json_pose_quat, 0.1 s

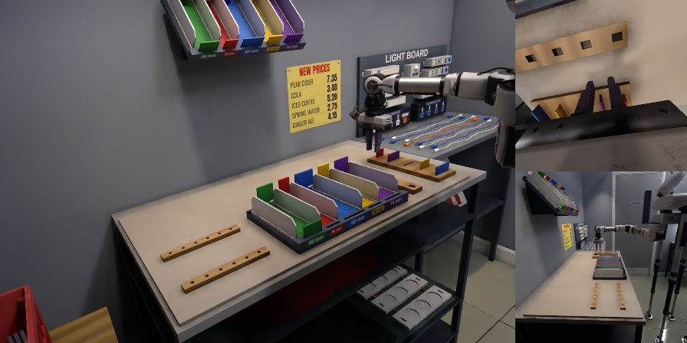R 772 -205 94, 0 1 -100, 100 2 0, 24. Base. Camera -8 740 484, 81 -47 -36, -53 -84 -9
{"arm": {"position": [0.772, -0.205, 0.094], "rotation": [0.002, -0.699, -0.715, -0.003], "gripper": 0.024}, "base": [0.000, 0.000, 0.000]}

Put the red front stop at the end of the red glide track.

{"arm": {"position": [0.797, -0.254, 0.087], "rotation": [-0.001, -0.699, -0.715, -0.003]}}
